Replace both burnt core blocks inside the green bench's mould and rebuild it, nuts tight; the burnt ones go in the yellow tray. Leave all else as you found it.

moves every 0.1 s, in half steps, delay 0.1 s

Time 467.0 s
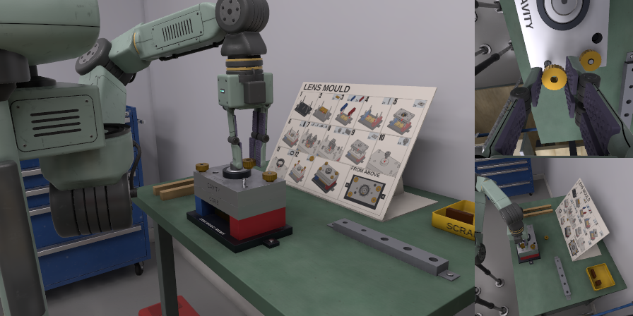C515 R499546421500600501587499550026e424505468

R496518498498482500500
hold
hold
hold
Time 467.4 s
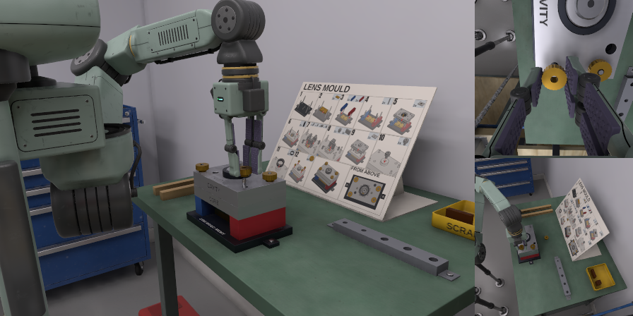C515 R498549421500600500582500557026e423505468

R500502502500496500500e504506504
R500506502500486500500e504506504
R500508502500484500500e502506504
R500508502500490500500e507510508
R500510500e509514509
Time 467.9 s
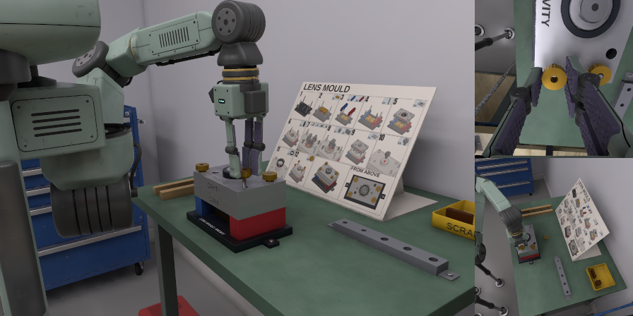C515 R498550421500600500577500563026e424507469

R500510500e506510506
R500512500e502508504
R500510500
R500508500
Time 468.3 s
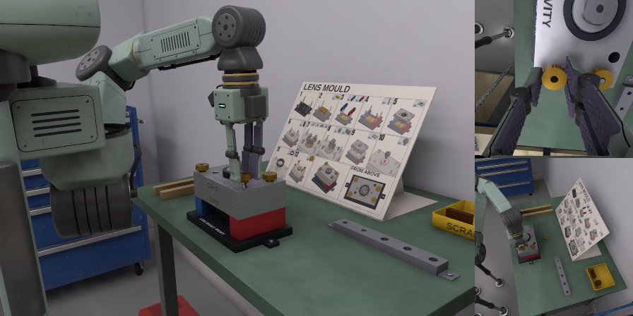C515 R498552421500600500577500564026e424508470

hold
hold
hold
R502500502500546500500
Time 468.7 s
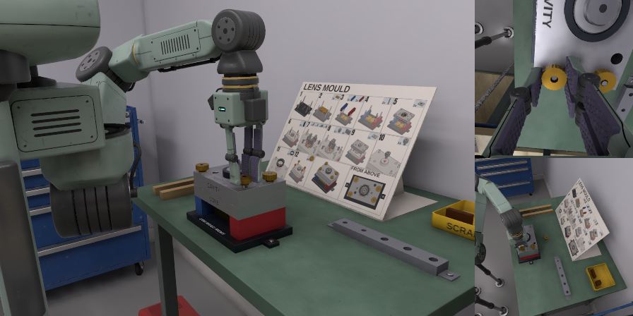C515 R498553421500600500577500564026e424509470

R502500502500592500500e549560539
R502500502500614500500
R500500500500616500500e536542521
R500500500500616500500e515516507
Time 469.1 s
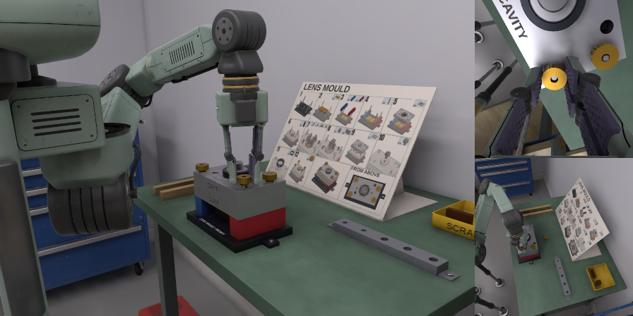C515 R498553421500600500600500496026e433520477

R500500500500616500500e506508504
R500500500500614500500e504504502
R500500500500616500500e500498498
R500500500500618500500e498496498
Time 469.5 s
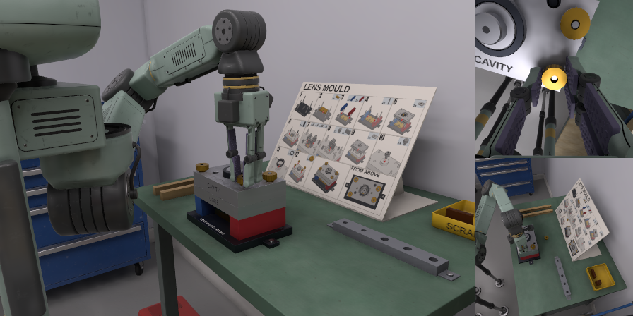C515 R498553421500600500563500423026e434521477

R500500500500614500500e498496498
R500500500500616502500e498494498
R498500500500616502500e496496498
R498500500500616500500e498498498
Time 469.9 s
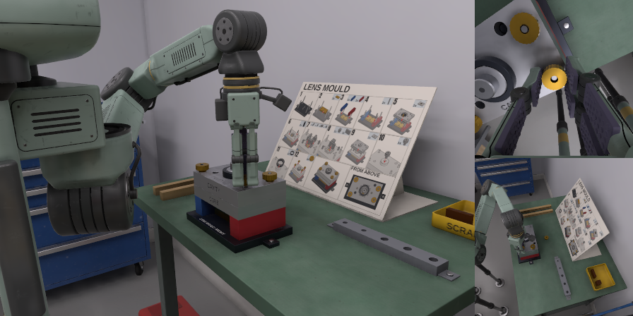C515 R499553421500600500485500401026e434520477

R498500500500616500500e504506502
R498500500500616502500e506506504
R498500500500616502500e502502502
R498500502500614500500e496496498
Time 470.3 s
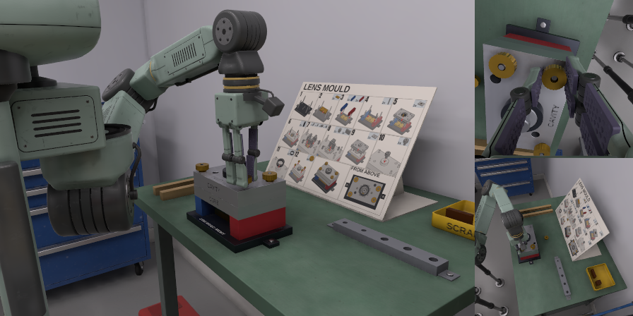C515 R499553421500600500416500445026e434521477

R498500502500614502500e496496498
R498500502500618502500e496496498
R500500502500618502500e496494498
R500500502500616502500e506504504
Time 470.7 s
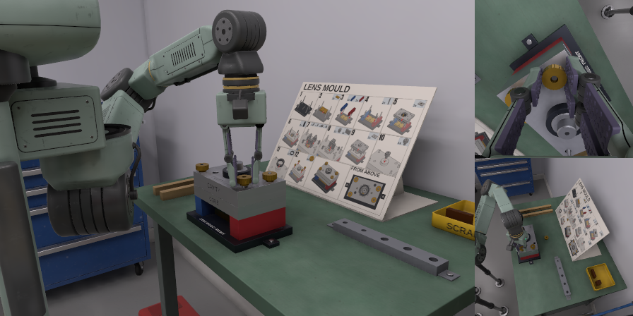C515 R498553421500600500403500526026e433520477

R500500502500614500500e508508503
R500500502500618500500e504504502
R500500502500618500500e498498498
R500500502500616500500e498496498
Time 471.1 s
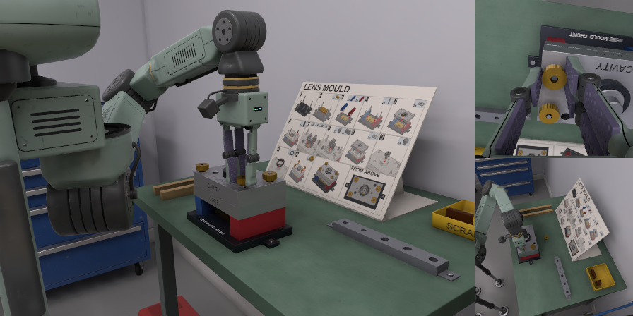C515 R498553421500600500455500589026e434521478

R502500502500614500500e504504502
R502500502500616500500e513514507
R502500502500608500500e523526510
R502500502500572500500
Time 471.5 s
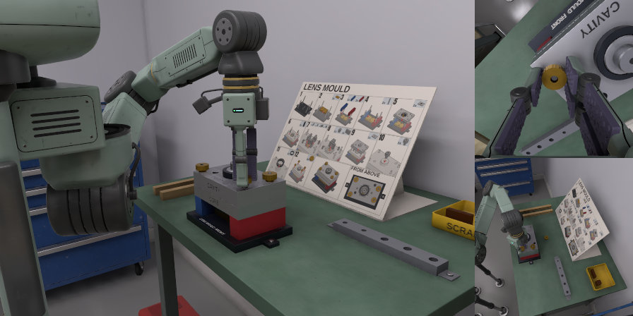C515 R498553421500600500534500594026e437524479

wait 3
R500500500
hold
hold
R500500500500500500500
R500500500500500500510
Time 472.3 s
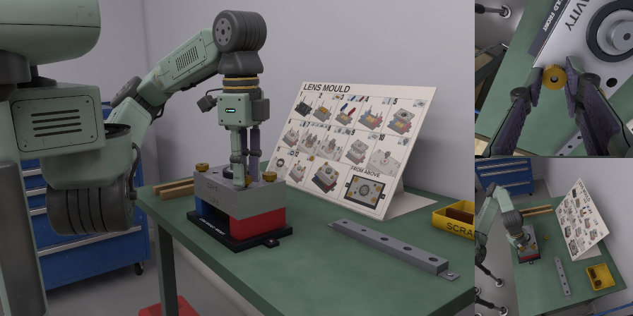C515 R498553421500600500544500590026e438525479

R500500500500500500508
hold
hold
R500500500500482500500
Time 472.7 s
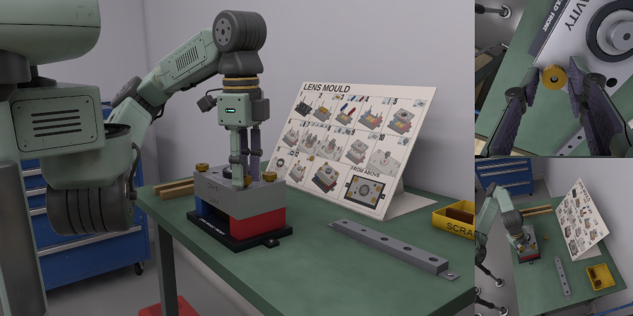C515 R498553421500600500544500590034e438525479

R502500500500436500500e463458485
R502500500500396500500
R500500500500380500500e433418457
R500500500500376498500e451442465
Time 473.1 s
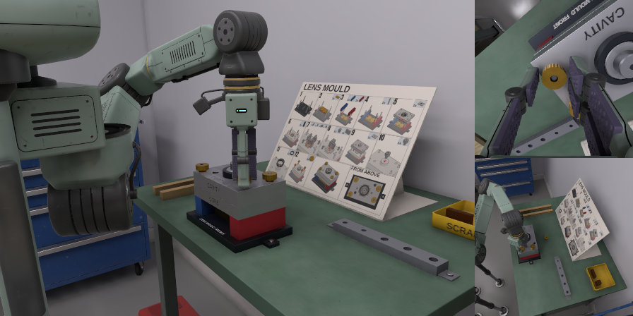C515 R498553421499600500482500598034e428513473

R500500502500376498500e479478483
R500500500500376500500e496496496
R500500500500374500500e502502502
R500498500500376500500e500500500
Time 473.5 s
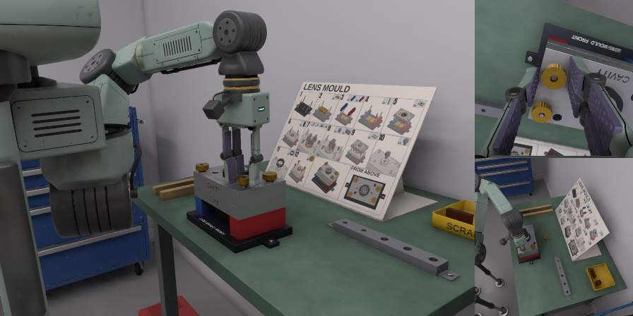C515 R498553421500600500413500549034e426510471

R500500500500374500500e500500500
R500500500500376500500e502504502
R500500500502374500500e500500500
R500500500502376500500e500500500
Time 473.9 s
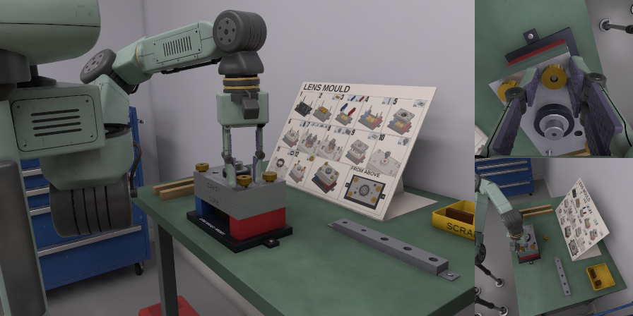C515 R498553421500600500408500460034e426510471

R500500500500378500500e502506504
R500500500500376500500e500500500
R500500500500374500500e500500500
R500498500500374500500e502504502
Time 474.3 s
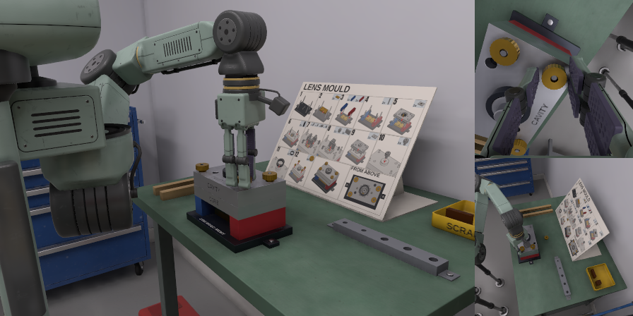C515 R498553421500600500473500404034e426510471

R500500500500374500500e500500500
R500500500502374500500e500498498
R500500500502376500500e502502502
R500500500500374500500e500500500
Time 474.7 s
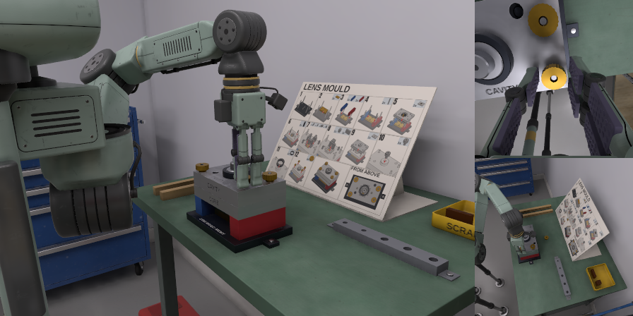C515 R498553421500600500558500419034e426510472

R500500500500374500500e498498500
R500500500500394500489e502502500
R500500500500442500500
Re502502502
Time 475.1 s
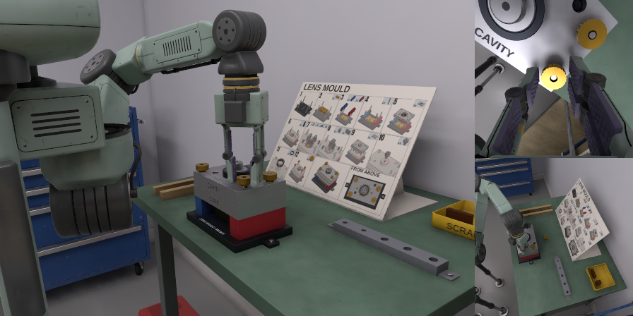C515 R499553421500600500597500476029e426510471

hold
R500500500500500500494
hold
R500500500500520500500
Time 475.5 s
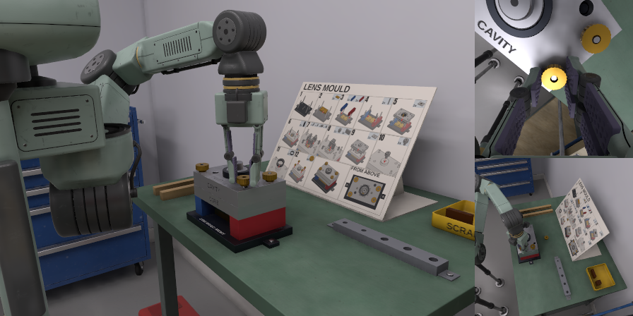C515 R498553421500600500598500478026e426510472

R500500500500566500500
R500500500500606500500
R500500500500622500500e546558529
R500500500498624500500e523528512
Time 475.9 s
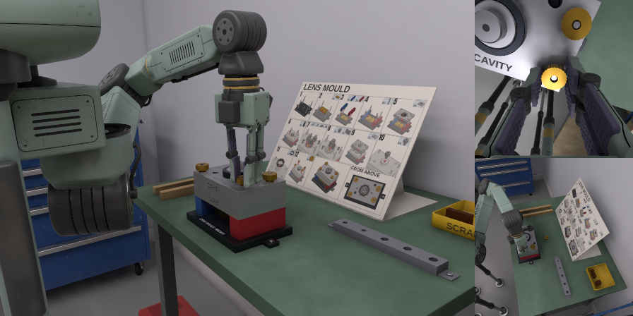C515 R498553421500600500565500424026e434520477

R500500500498624500500e502504502
R500500500500624500500e500500500
R500500500500626500500e500500500
R500500500498624500500e502502500
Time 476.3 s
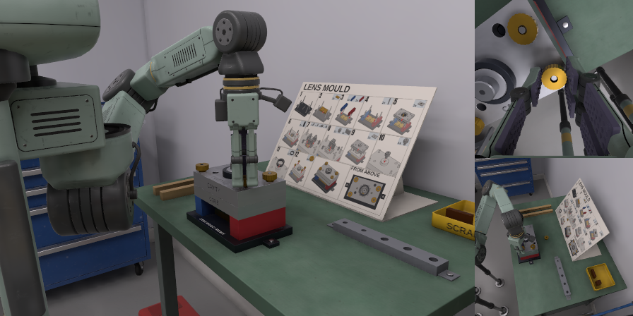C515 R499553421500600500481500402026e435521478

R500500500500624500500e500500500
R500500500500626500500e496496498
R500500500500624500500e498500500
R500500500500624500500e498500500
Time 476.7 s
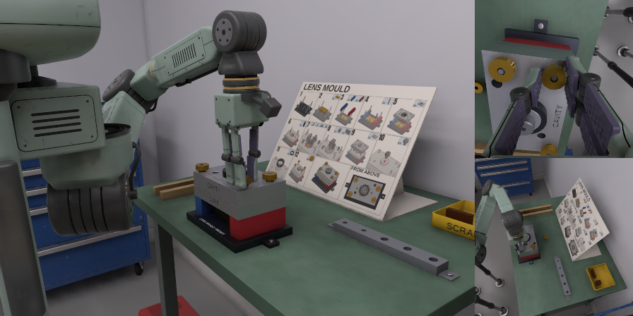C515 R498553421500600500412501453026e434521478

R500500500500626502500e502502502
R500500500500626502500e500498500
R500500502500626500500e496494496
R500500502500624500500e500498498
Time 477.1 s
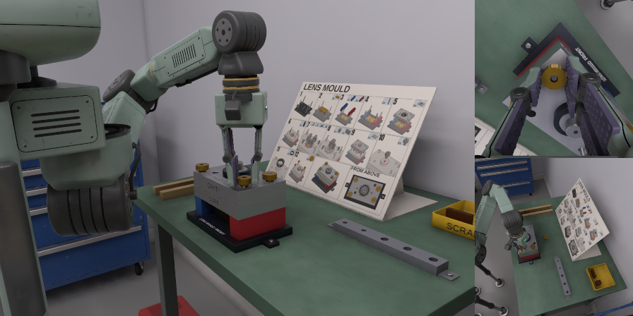C515 R498553421500600500408500540026e434521478

R500500502500626502500e500498500
R500500502500626502500e504502502
R502500502500624500500e500500500
R502500500500626500500e510510505
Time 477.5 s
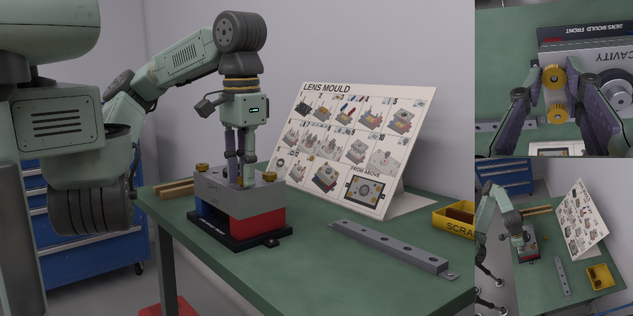C515 R498553421500600500474500597026e434521478

R502500500500626500500e515518509
R502500500500608500500e527530512
R502500500500562500500
hold
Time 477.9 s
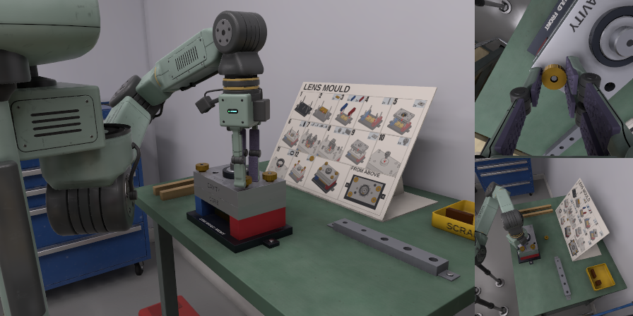C515 R498553421500600500544500590026e439526479

hold
R502500500500500498510
R502500500500500498508
hold
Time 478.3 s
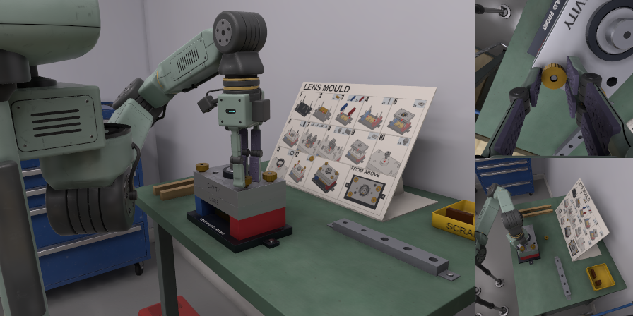C515 R499553421500600500545499589034e439526480

hold
R500500500500496500500
R500500500500458500500e473470490
R500500500500410500500
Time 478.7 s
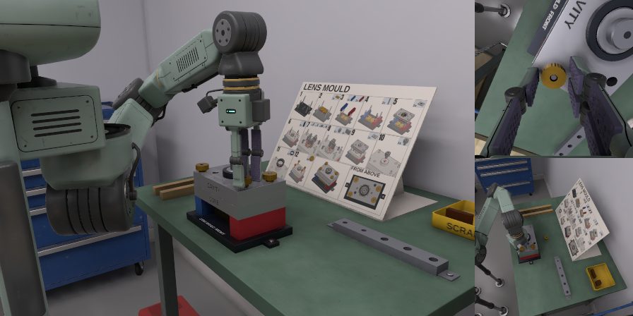C515 R499554421500600500535500594034e437524479

R498498500500382500500e433418461
R498498500498378500500e441428460
R500500502500374500500e462452471
R502500500500378500500e489488493
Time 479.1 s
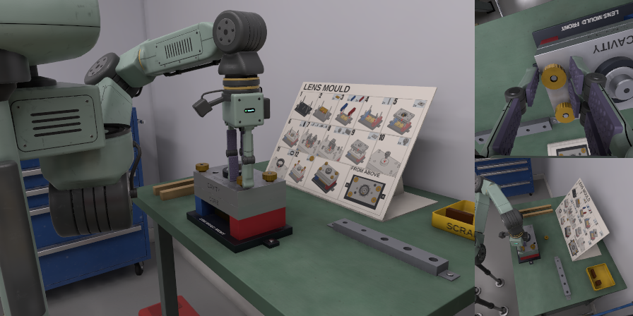C515 R498553421500600500451500587034e426510472

R500500500500376500500e500504502
R500500500500378498500e498502500
R500500500500374500500e498502500
R500500500500376500500e502506504
